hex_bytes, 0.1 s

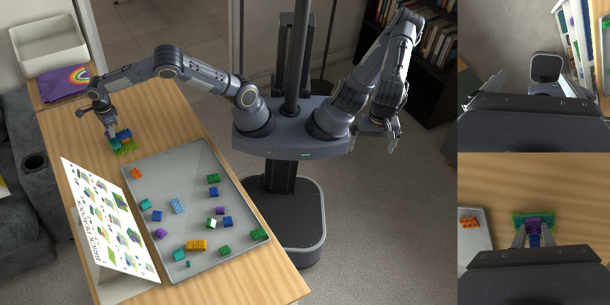R -482 1266 1237, 0 100 0, -59 0 81, 30. L 425 1038 936, 0 100 0, -100 0 7, 110. Base. Camera 1348, -1 75 66, 100 1 0

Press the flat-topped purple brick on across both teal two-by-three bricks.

7ED7F98187FF7FE839FFF800800800800800800000800800800
